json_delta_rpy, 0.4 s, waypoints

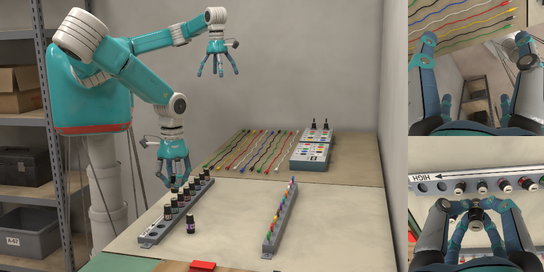R 236 -462 106, -2 0 -100, 97 25 -2, 17, tips 0 -15 122, 15 0 122, 0 15 122, -15 0 122. L 458 108 342, 0 0 -100, 0 -100 0, 126, tips 0 73 123, 73 0 123, 0 -73 123, -73 0 123. Base. Camera 185 -1582 498, 12 97 -23, 99 -13 -5

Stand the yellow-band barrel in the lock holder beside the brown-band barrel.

{"right": {"position": {"x": -44.9, "y": -64.6, "z": -36.9}, "rotation": {"roll": -0.4, "pitch": -0.3, "yaw": 4.5}, "grip": 0.01, "thumb": {"thumb_x": 0.0, "thumb_y": 9.1, "thumb_z": -4.9}, "index": {"index_x": -15.0, "index_y": 0.0, "index_z": -7.0}, "middle": {"middle_x": 0.0, "middle_y": -14.0, "middle_z": -7.0}, "ring": {"ring_x": 15.0, "ring_y": 0.0, "ring_z": -8.0}}, "left": {"position": {"x": 0.3, "y": 0.1, "z": -0.1}, "rotation": {"roll": 0.0, "pitch": -0.1, "yaw": 0.0}}}
